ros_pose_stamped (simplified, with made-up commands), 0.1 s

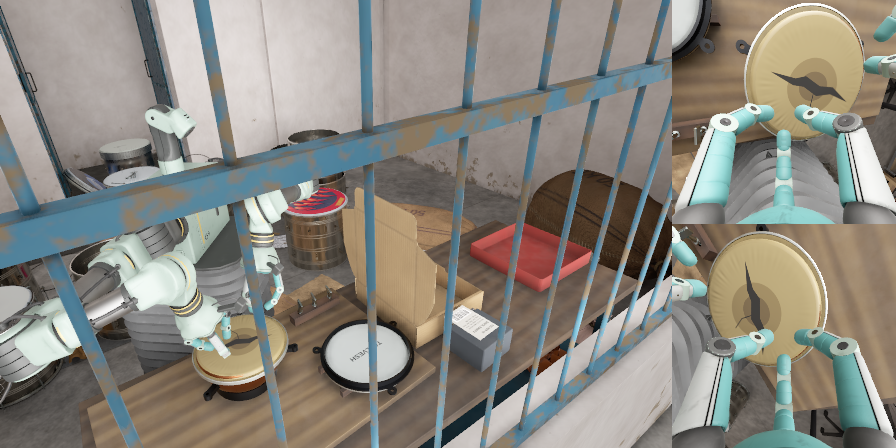R 276 -413 188, 11 30 -95, -28 -90 -32, 29, tips 0 -22 147, 19 11 147, -20 11 146. L 321 -272 187, -9 -30 -95, -28 -91 31, 29, tips 0 23 147, 19 -11 147, -19 -11 147. Base. Camera 652 -1050 822, -14 88 -46, 99 13 -6
right_pose: {position: {x: 0.2758, y: -0.4129, z: 0.1877}, orientation: {x: -0.975, y: 0.150, z: -0.032, w: 0.160}}
right_gripper: {position: 0.0290}
right_thumb: {thumb_x: 0.0000, thumb_y: -0.0224, thumb_z: 0.1467}
right_index: {index_x: 0.0193, index_y: 0.0112, index_z: 0.1467}
right_middle: {middle_x: -0.0198, middle_y: 0.0112, middle_z: 0.1462}
left_pose: {position: {x: 0.3205, y: -0.2720, z: 0.1869}, orientation: {x: 0.976, y: -0.147, z: -0.024, w: 0.158}}
left_gripper: {position: 0.0288}
left_thumb: {thumb_x: 0.0000, thumb_y: 0.0227, thumb_z: 0.1467}
left_index: {index_x: 0.0189, index_y: -0.0110, index_z: 0.1466}
left_middle: {middle_x: -0.0195, middle_y: -0.0115, middle_z: 0.1467}
base: {forward: 0.0000, left: 0.0000, turn_left: 0.000}

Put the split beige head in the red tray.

right_pose: {position: {x: 0.2631, y: -0.4136, z: 0.1822}, orientation: {x: -0.972, y: 0.164, z: -0.031, w: 0.163}}
right_gripper: {position: 0.0285}
right_thumb: {thumb_x: 0.0000, thumb_y: -0.0222, thumb_z: 0.1467}
right_index: {index_x: 0.0188, index_y: 0.0108, index_z: 0.1463}
right_middle: {middle_x: -0.0192, middle_y: 0.0107, middle_z: 0.1462}
left_pose: {position: {x: 0.3131, y: -0.2756, z: 0.1813}, orientation: {x: 0.973, y: -0.160, z: -0.026, w: 0.162}}
left_gripper: {position: 0.0290}
left_thumb: {thumb_x: 0.0000, thumb_y: 0.0228, thumb_z: 0.1467}
left_index: {index_x: 0.0189, index_y: -0.0113, index_z: 0.1463}
left_middle: {middle_x: -0.0194, middle_y: -0.0117, middle_z: 0.1466}
base: {forward: 0.0001, left: 0.0000, turn_left: 0.000}
